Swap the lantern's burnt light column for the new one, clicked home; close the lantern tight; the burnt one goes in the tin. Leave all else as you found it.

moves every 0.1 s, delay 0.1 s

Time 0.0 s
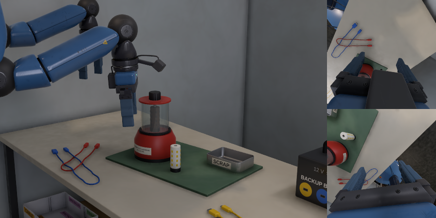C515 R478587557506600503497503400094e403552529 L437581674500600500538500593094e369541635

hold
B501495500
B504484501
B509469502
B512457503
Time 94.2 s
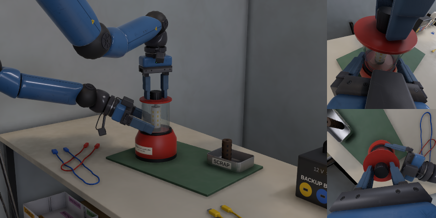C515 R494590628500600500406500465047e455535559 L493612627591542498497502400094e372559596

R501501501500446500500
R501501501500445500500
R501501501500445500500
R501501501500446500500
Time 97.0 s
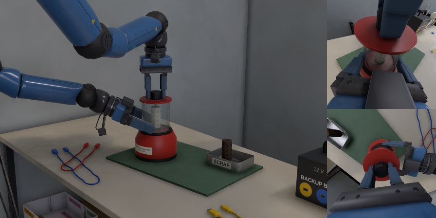C515 R494590628500600500402500482037e455535559 L493612627591542498497502400094e372559596

R501501499500554500500
R500501499500554500500
R500501499500554500500
R500501499500554500500
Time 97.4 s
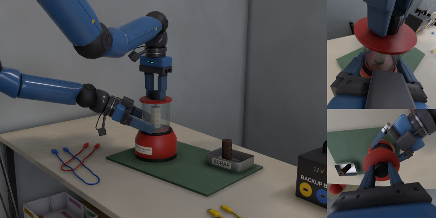C515 R495590628500600500421500561037e455535559 L493612627591542498497502400094e372559596

R500501499500555500500
R500501499500555500500
R500501500500554500500
R499501500500554500500
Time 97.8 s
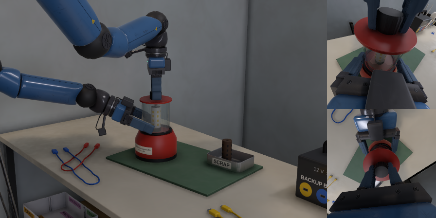C515 R495590628500600500503500600037e455535559 L493612627591542498497502400094e372559596

R499501500500554500500
R500501500500554500500
R500501501500554500500
R500501501500554500500
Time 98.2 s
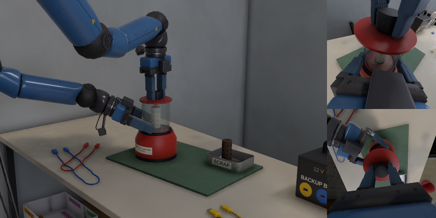C515 R495590628500600499569500573037e455535559 L493612627591542498497502400094e372559596

R500501501501554500500
R500501501501554500500
R500501501500550500500
R501501501500531500500
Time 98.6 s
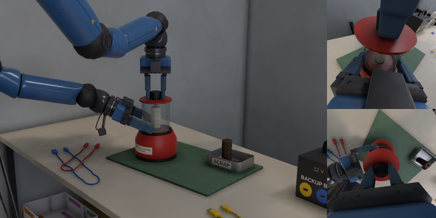C515 R494590628500600500600500498037e455535559 L493612627591542498497502400094e372559596

R501501501500511500500
hold
hold
R501501501500499500510
hold
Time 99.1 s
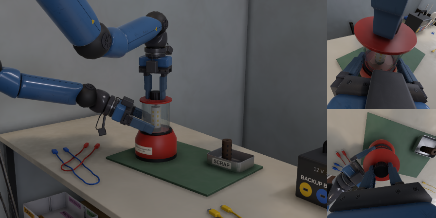C515 R494590628500600500595500470037e455535559 L493612627591542498497502400094e372559596

R501501501500500500500
hold
hold
hold
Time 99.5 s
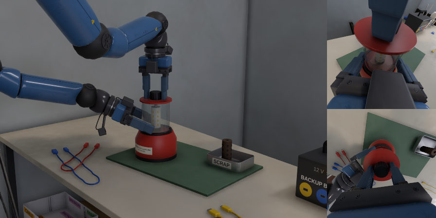C515 R494590628500600500595500470047e455535559 L493612627591542498497502400094e372559596

R501501501500496500500
R501501501500478500500
R501501501500459500500
R501501501500450500500
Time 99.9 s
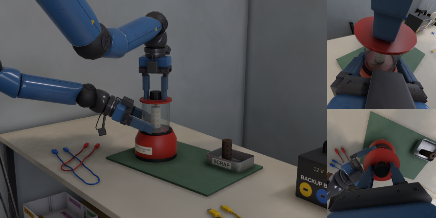C515 R494590628500600500599500485047e455535558 L493612627591542498497502400094e372559596

R501501501500448500500
R502501502500448500500
R502501502500449500500
R501501501499449500500
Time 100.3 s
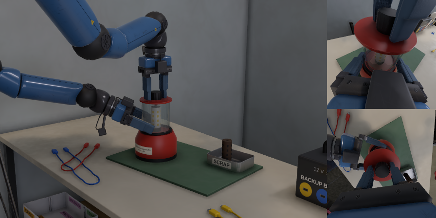C515 R494590628500600500581500559047e455535558 L493612627591542498497502400094e372559596

R501501500499448500500
R501501501500448500500
R501501501500448501500
R501501501499449500500
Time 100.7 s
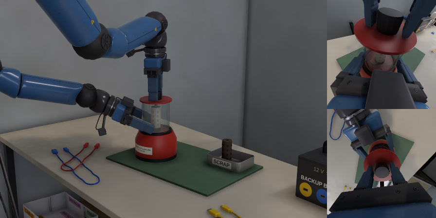C515 R494590628501600500515500599047e455535558 L493612627591542498497502400094e372559596

R502501501500449500500
R501501501500448500500
R501501501500448500500
R501501501499449500500
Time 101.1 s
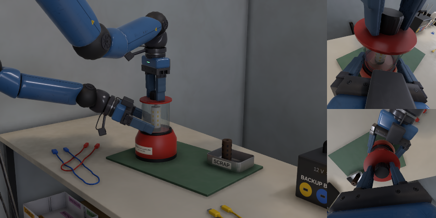C515 R494590628500600500439500580047e455535558 L493612627591542498497502400094e372559596

R502501501499448500500
R501500502500448500500
R501501501500448500500
R501501501500448500500
